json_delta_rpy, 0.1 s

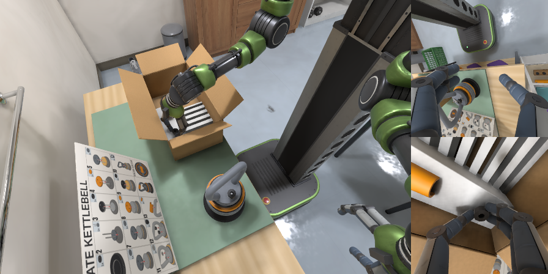R 535 -151 136, 15 12 -98, -61 79 0, 18, tips 0 -17 145, 12 18 146, -12 18 147. L 264 390 263, -15 -40 -90, 30 85 -43, 70, tips 0 44 145, 12 -43 147, -12 -43 147. Base. Camera 575 333 776, -18 -52 -83, -92 40 -5

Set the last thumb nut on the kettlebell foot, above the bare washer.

{"right": {"position": {"x": -0.9, "y": 0.3, "z": 7.9}, "grip": 0.03}, "left": {"grip": 0.56}}
